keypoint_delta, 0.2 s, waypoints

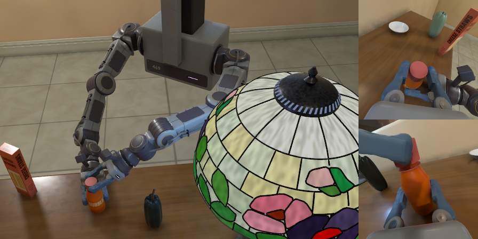R -262 936 690, 25 6 -97, -97 0 -25, 45. L -258 861 689, -83 45 -33, -37 0 93, 33. Base. Camera 983, -1 67 74, 100 1 0

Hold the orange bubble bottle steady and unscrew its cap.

R501499500491502497508502502 L490500519515500451525500474 B500500500
